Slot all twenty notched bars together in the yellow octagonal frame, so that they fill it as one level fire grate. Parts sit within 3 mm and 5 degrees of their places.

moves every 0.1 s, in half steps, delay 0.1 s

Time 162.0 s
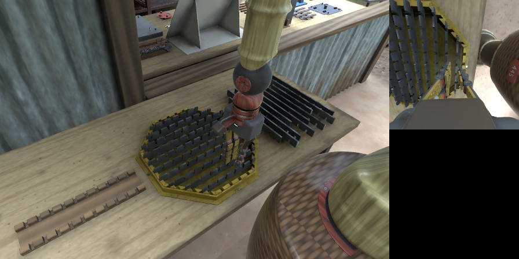C544 R534644367500600500568500426018e541470358

R517484525500478500500
R517486525500478500500
R517490525500478500500
R517490528500478500500
R518490530500476500500
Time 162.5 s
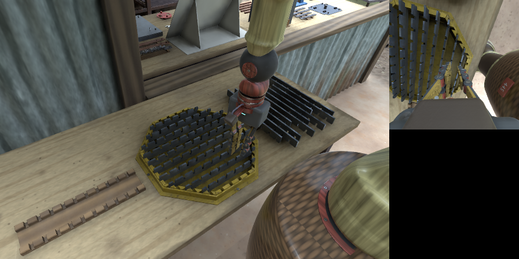C544 R537641374500600500581500441018e544468363

R521488538499470499500e527500510
R527488547497464500500e534502511
R528486554499458501500e538502510
R530486555501458501500
R528490551501458499500
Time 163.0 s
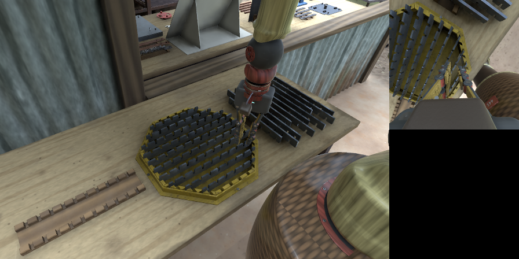C544 R543639385500600499595500467018e553467365

R528492551501458499500
R528494551500460500500
R528492551500460500500
R528492551501460499500
R530492549501460499500
